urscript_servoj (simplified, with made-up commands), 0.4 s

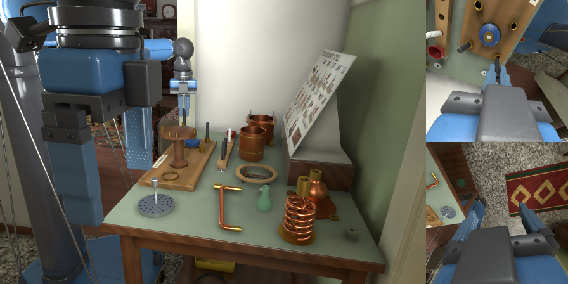R joints 39 27 80 0 -108 -39, 477 -541 1043, 0 0 -100, 0 -100 0, 94. L joints -1 -18 111 0 -93 -74, 325 210 910, 0 -1 -100, -97 -25 0, 11. Torso joints 845. Base. Camera 613 -764 1176, -17 92 -35, 98 19 2
right: servoj([0.6861, 0.4796, 1.4008, 0.0000, -1.8808, -0.6860])
right: rq_move(0)
left: servoj([-0.0173, -0.3065, 1.9326, 0.0051, -1.6248, -1.2988])
left: rq_move(225)
set_torso([0.845])
set_base([0.000, 0.000, 0.0000])

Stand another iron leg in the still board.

right: servoj([0.6868, 0.4782, 1.4036, 0.0002, -1.8816, -0.6866])
left: servoj([-0.0130, -0.3179, 1.9099, 0.0038, -1.5909, -1.2948])
left: rq_move(235)
set_base([0.000, 0.000, -0.0002])
